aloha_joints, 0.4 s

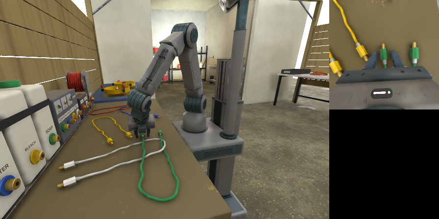R joints -50 20 -14 119 -20 63 141, 388 155 16, -2 -49 -87, -100 3 1, 42. Torso joints 410. Base. Camera 410 800 350, -19 -93 -32, -98 21 -3
[-0.876, 0.351, -0.239, 2.069, -0.354, 1.094, 2.457, 0.38, 0.410, 0.000, 0.000, 0.000]

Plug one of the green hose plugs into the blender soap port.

[-0.876, 0.341, -0.239, 2.064, -0.359, 1.105, 2.448, 0.00, 0.410, 0.000, 0.000, 0.000]
